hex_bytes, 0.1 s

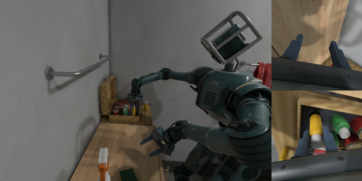R 0 485 1101, -8 98 18, -93 -1 -37, 27. L 72 485 630, -66 69 29, -63 -72 28, 58. Base. Camera 585, 1 30 95, 100 -3 0

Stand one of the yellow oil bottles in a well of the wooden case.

8007FE823800800800C74800800800800800800782800800800
